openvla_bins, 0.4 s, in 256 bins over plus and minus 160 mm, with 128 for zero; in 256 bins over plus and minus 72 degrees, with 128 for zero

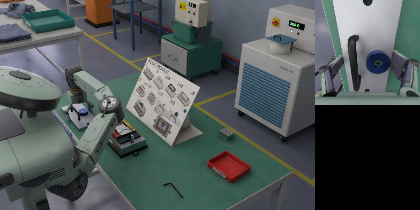R -403 57 1837, 0 86 51, 83 -28 48, 110. Base. Camera 984, 0 -86 -50

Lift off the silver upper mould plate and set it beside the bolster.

128 131 130 128 128 128 255 128 128 128
